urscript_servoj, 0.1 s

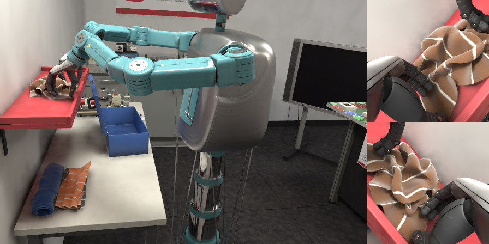R joints 90 43 -82 90 66 -67 40, 575 -209 408, 1 -1 -100, 98 18 0, 30, tips 15 25 124, 21 69 125, 4 70 125. L joints 81 0 -67 64 44 -79 45, 587 -46 401, 1 0 -100, -97 23 -1, 41, tips 15 -19 124, 21 -75 126, 4 -75 126. Torso joints 530. Base. Camera 405 1156 768, -21 -90 -37, -98 20 6
servoj([1.5644, 0.7508, -1.4355, 1.5777, 1.1484, -1.1768, 0.6950]) # right
rq_move(175) # right
set_thumb([0.015, 0.025, 0.124]) # right
set_index([0.021, 0.069, 0.125]) # right
set_middle([0.004, 0.070, 0.125]) # right
servoj([1.4132, -0.0054, -1.1747, 1.1115, 0.7605, -1.3710, 0.7916]) # left
rq_move(146) # left
set_thumb([0.015, -0.019, 0.124]) # left
set_index([0.021, -0.075, 0.126]) # left
set_middle([0.004, -0.075, 0.126]) # left
set_torso([0.530])
set_base([0.000, 0.000, 0.0000])

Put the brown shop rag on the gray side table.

servoj([1.5525, 0.7526, -1.4381, 1.5833, 1.1369, -1.1676, 0.7014]) # right
rq_move(169) # right
set_thumb([0.015, 0.023, 0.124]) # right
set_index([0.021, 0.070, 0.126]) # right
set_middle([0.004, 0.070, 0.124]) # right
servoj([1.4131, -0.0050, -1.1747, 1.1125, 0.7604, -1.3715, 0.7920]) # left
set_thumb([0.015, -0.019, 0.125]) # left
